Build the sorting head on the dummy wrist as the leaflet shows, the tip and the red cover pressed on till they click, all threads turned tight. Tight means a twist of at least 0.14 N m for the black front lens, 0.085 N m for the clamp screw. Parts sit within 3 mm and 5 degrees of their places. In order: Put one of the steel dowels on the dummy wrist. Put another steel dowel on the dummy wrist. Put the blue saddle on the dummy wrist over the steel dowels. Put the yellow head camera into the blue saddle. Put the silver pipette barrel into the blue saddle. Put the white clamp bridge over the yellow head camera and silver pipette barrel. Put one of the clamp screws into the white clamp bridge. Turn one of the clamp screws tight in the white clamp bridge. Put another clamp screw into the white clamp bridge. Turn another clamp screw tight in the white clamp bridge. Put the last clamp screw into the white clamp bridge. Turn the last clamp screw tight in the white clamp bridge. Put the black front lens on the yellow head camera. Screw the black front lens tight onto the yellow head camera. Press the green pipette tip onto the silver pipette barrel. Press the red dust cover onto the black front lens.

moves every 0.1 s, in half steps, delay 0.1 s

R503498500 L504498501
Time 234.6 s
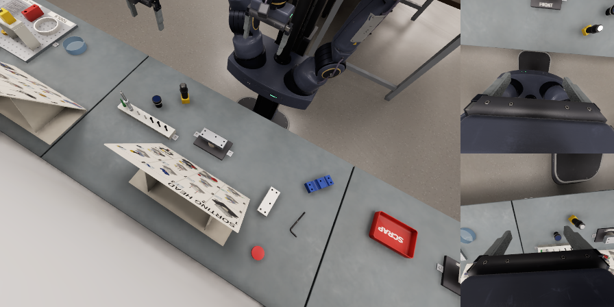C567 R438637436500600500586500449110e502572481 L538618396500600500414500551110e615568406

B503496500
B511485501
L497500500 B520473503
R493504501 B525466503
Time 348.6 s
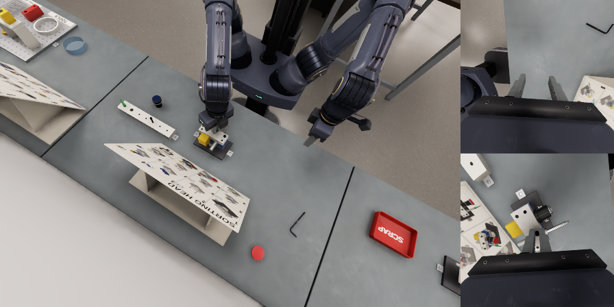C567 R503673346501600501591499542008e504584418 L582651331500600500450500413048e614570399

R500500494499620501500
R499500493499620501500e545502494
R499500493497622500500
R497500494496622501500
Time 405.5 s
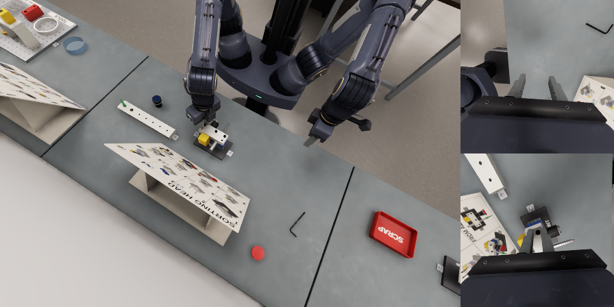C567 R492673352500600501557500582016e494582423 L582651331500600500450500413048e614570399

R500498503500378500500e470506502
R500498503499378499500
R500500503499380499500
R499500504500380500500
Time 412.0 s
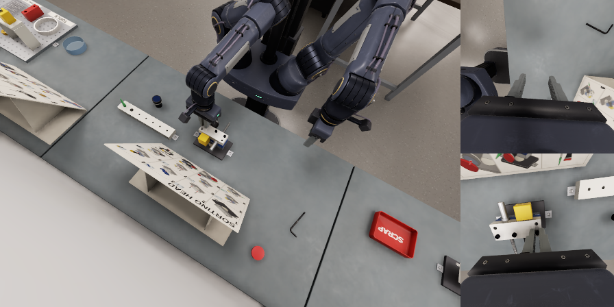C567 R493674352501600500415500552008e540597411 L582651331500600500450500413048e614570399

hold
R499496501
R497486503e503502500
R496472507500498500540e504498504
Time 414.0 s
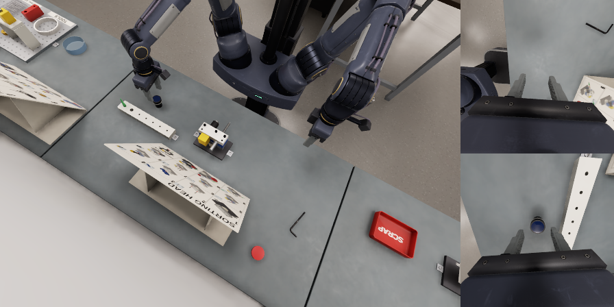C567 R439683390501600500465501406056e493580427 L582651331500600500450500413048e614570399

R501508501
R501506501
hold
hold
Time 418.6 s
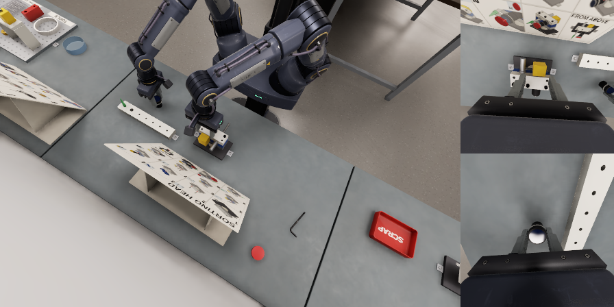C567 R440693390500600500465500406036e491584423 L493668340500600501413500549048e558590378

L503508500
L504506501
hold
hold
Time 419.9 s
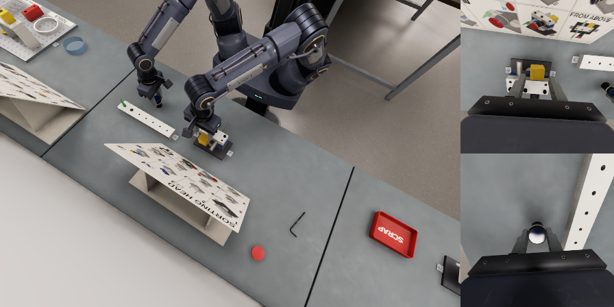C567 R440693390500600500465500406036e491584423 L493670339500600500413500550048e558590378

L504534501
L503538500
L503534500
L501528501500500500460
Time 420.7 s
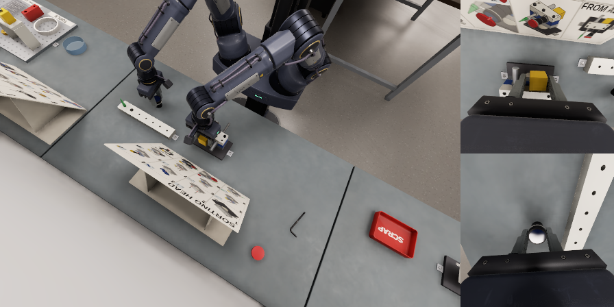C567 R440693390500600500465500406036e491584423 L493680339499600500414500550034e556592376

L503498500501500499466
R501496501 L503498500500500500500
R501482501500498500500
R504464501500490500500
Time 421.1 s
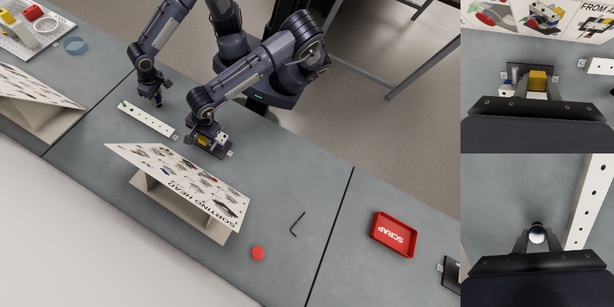C567 R440691390500600500466500406036e491583423 L493680339500600500413500550033e556592376

R517454503500464500500
R534454505501438501500
R545460505500416503500
R548468505500404500500
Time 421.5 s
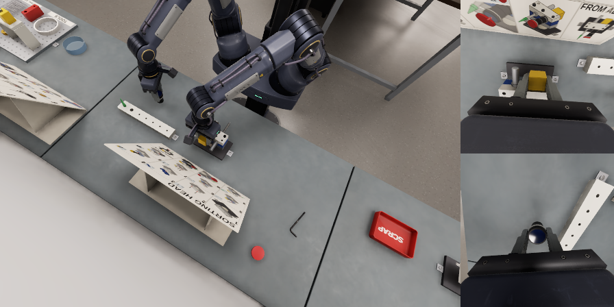C567 R446682390499600500507500400036e493577433 L493680339500600500413500550033e556592376

R547476504500402500500
R548480502500398500500
R548484502500398500500e496488535 L504498501
R548488502500400500500
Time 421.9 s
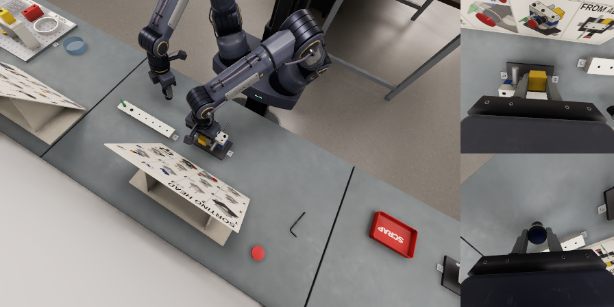C567 R455678391500600499573500432036e492573443 L493680339500600500413500550033e556592376

R548490502501400501500
R547492501501400501500
R547492501501398499500
R545494500501400499500
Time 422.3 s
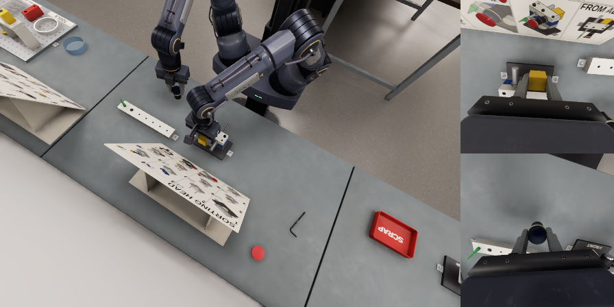C567 R465677391500600500600500500036e490571450 L493680339500600500413500550033e556592376

R547496498500398500500
R547496498500400500500
R545496500500398500500
R544498498500400500500
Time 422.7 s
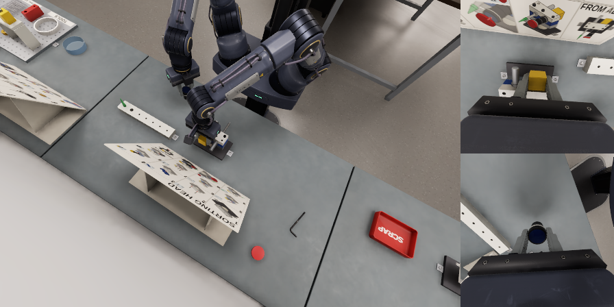C567 R474676391500600500573500568036e488571453 L493680339500600500413500550033e556592376

R547500498500398500500e499500501
R544500498500404500500
R527500498499442499500
R510498501499480499500
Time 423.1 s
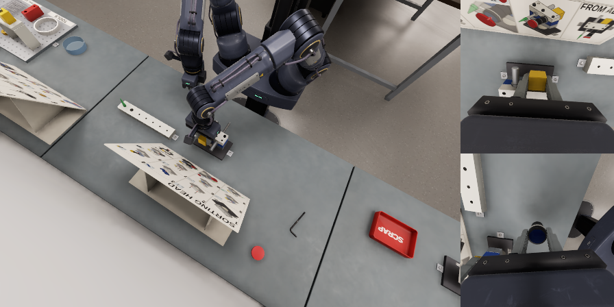C567 R482676390500600500519500598036e487571454 L493680339499600500413500550033e556592376

hold
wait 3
R503500500
hold
hold
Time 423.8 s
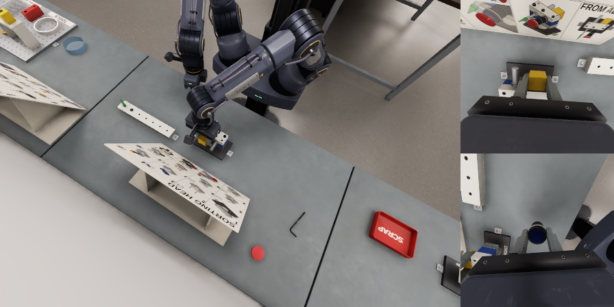C567 R482676390501600500518500598036e487571454 L493680339500600500413500550033e556592376

R503498500
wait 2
R520500500500458503500
R537502497500416503500
R544504495497400503500
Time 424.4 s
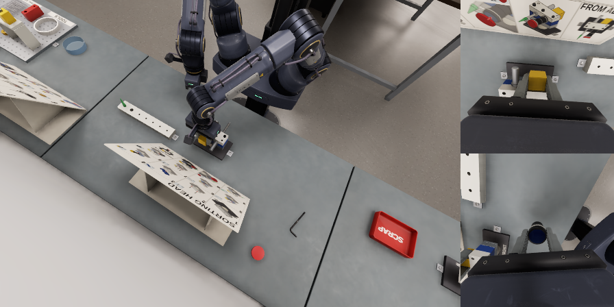C567 R485677390500600500497500600036e486572453 L493680339500600500413500550033e556592376

R542504494494400506500
R541504493489402511500
R538504490486404517500
R535504487482408524500
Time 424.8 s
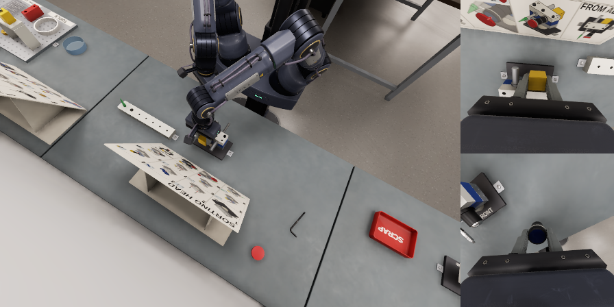C567 R493678388495600493430502572036e486571454 L493680339500600500413500550033e556592376

R534504486480410531500e520492508
R532504484479414538500
R530504484478418545500
R528504486478424551500
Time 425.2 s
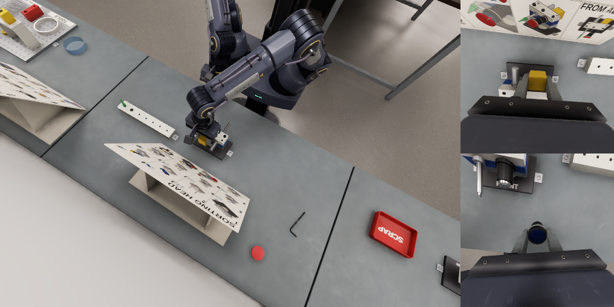C567 R499679386484595475403490522036e489570455 L493680339500600500413500550033e556592376

R527502484478430554500
R524502481478436562500
R522500480478444568500
R522498477478448574500
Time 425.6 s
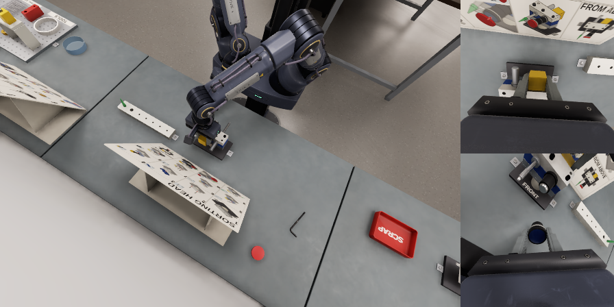C567 R505680382466576444421445473036e504570447 L493680339500600500413500550033e556592376

R521496476478454577500
R521496476478462579500
R520496477477468584500
R517494474478478582500
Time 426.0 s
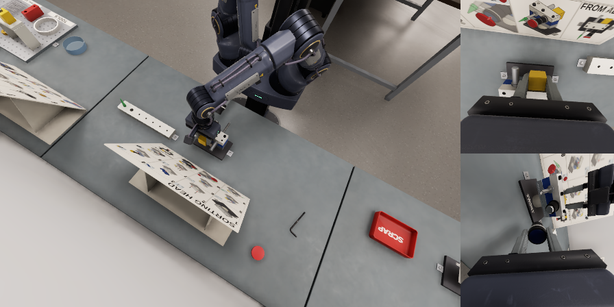C567 R509680377454541422474409467036e531581426 L493680339500600500413500550033e556592376

R510494473478486577500
R501496470482492561500
R494498472486498540500
R491498477494500520500
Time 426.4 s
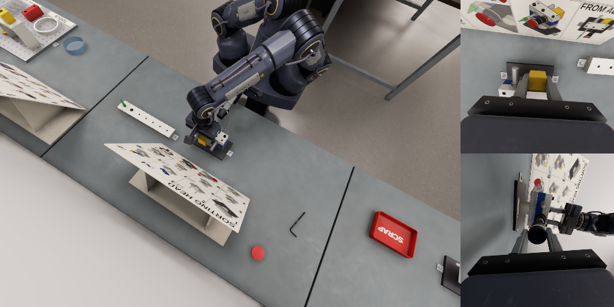C567 R510679370450505413524405481036e553601415 L493680339499600500413499550033e556592376

R493498484499500507500
R494498492
R497500497
hold
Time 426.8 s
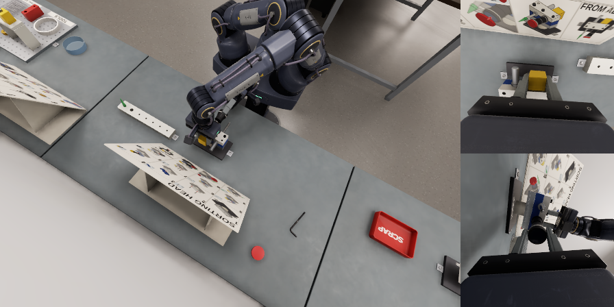C567 R509679367450500413530406483036e553603414 L493680339499600500413499550033e556592376

hold
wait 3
R500498500
R499498499500498500500
R497498497
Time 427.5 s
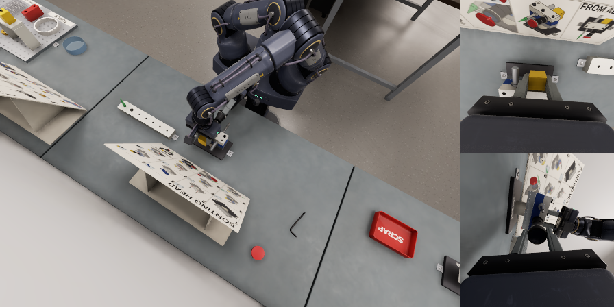C567 R509679366451500413530406483036e553602414 L493680339499600500413499550033e556592376

R496498496
R496498493
R496498493
R497498494
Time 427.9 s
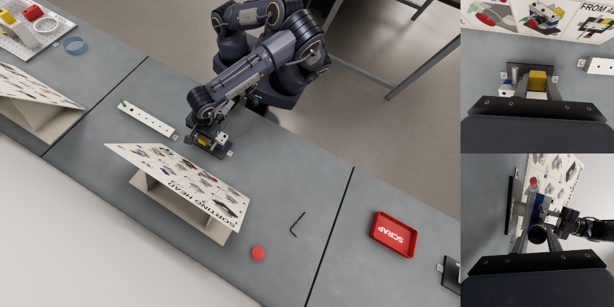C567 R507679365451500413530406483036e552602413 L493680339499600500413499550033e556592376

R499498499
R501498501 L501498501500500500500
hold
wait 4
R501498501496500493500
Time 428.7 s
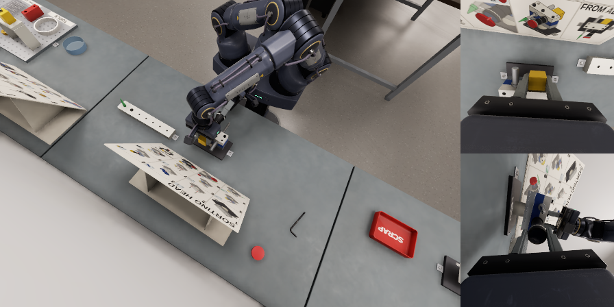C567 R507679365451500413530406483036e552602413 L493680339499600500413499550033e556592376

R501498501476500459500
R500498500454500421500
R500500500443500401500
R500500500441500397500e435498469
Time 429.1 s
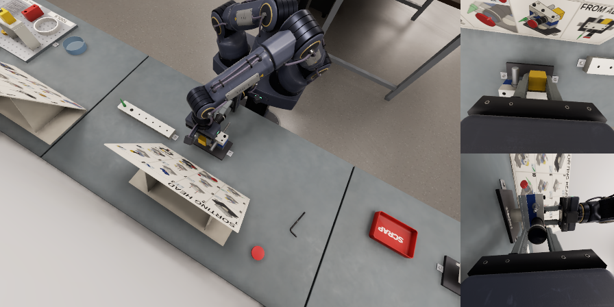C567 R507679365451500413482402510036e544601410 L493680339499600500413499550033e556592376

R500500500441500397500
R500500500443500399500
R500500500441500397500e457504483
R500500500441500397500e484502496
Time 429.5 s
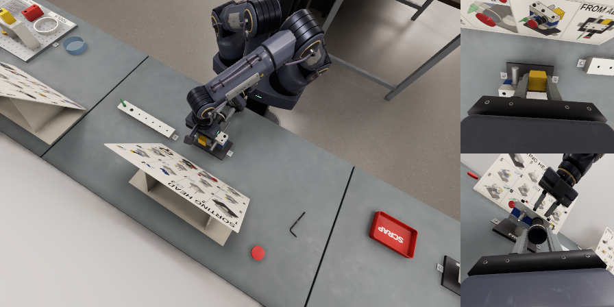C567 R507679365451500413428443541036e534602405 L493680339499600500413499550033e556592376

R500500500441500397500e494500500
R501500499441500400500e497500500
R501500499441498400500e494502497
R501500499440498399500e499500499
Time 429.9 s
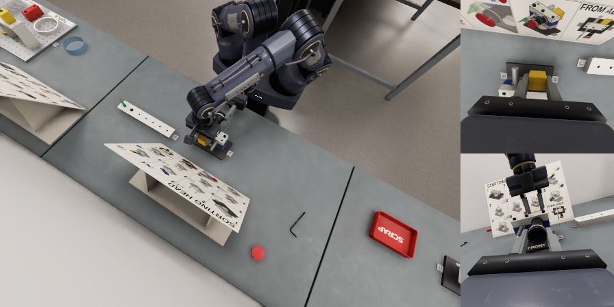C567 R507679365450500413416526548036e532602404 L493680339499600500414499550033e556592376

R503500500440498396500e503500500
R503500500441498400500e507498501
R503500500440500399500e499500499
R503500500441500400500e496500499
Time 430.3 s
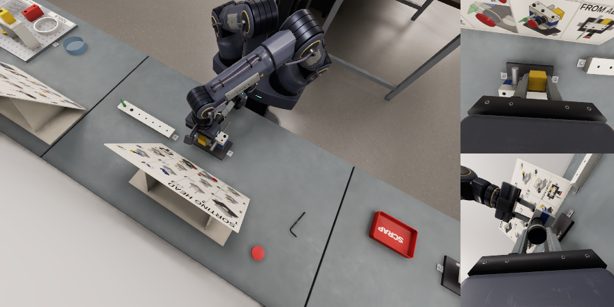C567 R507679365450500413472595516036e532602404 L492680339499600500414499550033e556592376

R503498500440498399500e500498500
R503498500444498406511e497500500
R503498500464498439500
R503498500487500479500
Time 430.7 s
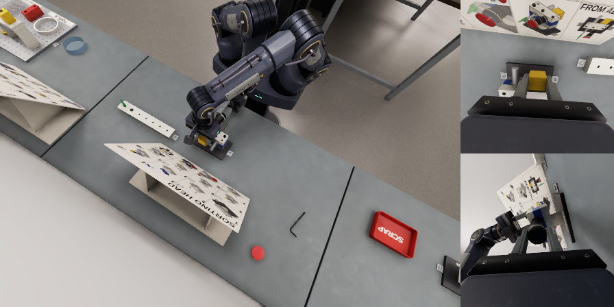C567 R507679365450500413532593482036e532602404 L492680339499600500414499550033e556592376

hold
hold
hold
hold
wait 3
